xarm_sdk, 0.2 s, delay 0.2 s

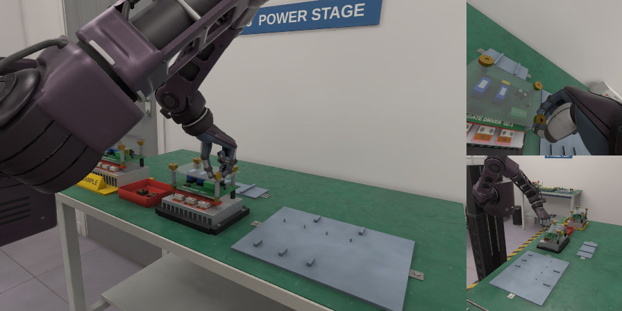R 444 -88 127, 0 0 -100, 92 -38 0, 13, tips 15 25 104, 20 51 105, 5 52 105, -9 34 52, -18 33 47. Base. Camera -59 -476 324, 80 55 -24, 57 -82 2
arm.set_servo_cartesian([443.9, -88.2, 127.0, -180.0, -0.1, 67.4])
arm.set_gripper_position(141)
arm.move_thumb(14.8, 25.4, 104.3)
arm.move_index(19.9, 51.2, 105.4)
arm.move_middle(5.2, 51.6, 104.7)
arm.move_ring(-8.6, 34.0, 51.7)
arm.move_little(-18.1, 33.0, 46.7)
base.move(0.0, 0.0, 0.0)

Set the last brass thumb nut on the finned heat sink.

arm.set_servo_cartesian([444.4, -89.3, 126.6, -180.0, 0.1, 29.9])
arm.set_gripper_position(0)
arm.move_thumb(12.3, 36.7, 101.3)
arm.move_index(19.1, 45.0, 103.3)
arm.move_middle(5.0, 46.9, 103.4)
arm.move_ring(-8.7, 34.0, 49.8)
arm.move_little(-17.1, 34.0, 44.4)
base.move(-0.1, 0.1, 0.0)
